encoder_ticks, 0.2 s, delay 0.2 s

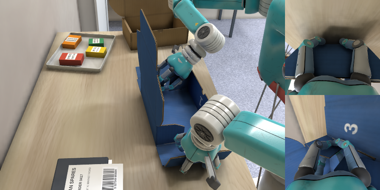R joints 77 54 -76 133 35 -92 -35, 477 -175 29, 71 -5 -71, -44 75 -50, 1, tips 0 -6 122, 7 0 122, 0 8 123, -8 0 121. L joints 89 56 -82 101 -70 62 97, 468 121 25, -7 -40 -92, 76 58 -30, 49, tips 0 32 123, 32 0 123, 0 -31 123, -31 0 123. Torso joints 308. Base. Camera 698 552 573, -18 -77 -61, -97 23 0
2924,2666,1183,3558,2449,1000,1654,1,0,-6,122,7,0,122,0,8,123,-8,0,121,3060,2690,1120,3196,1251,2751,3153,49,0,32,123,32,0,123,0,-31,123,-31,0,123,308,0,0,2048

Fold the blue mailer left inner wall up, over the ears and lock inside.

2915,2649,1160,3554,2408,980,1671,0,0,14,107,-23,0,97,0,-24,96,20,0,99,3103,2679,1138,3190,1276,2789,3174,48,0,31,123,31,0,123,0,-31,123,-32,0,123,307,0,0,2048
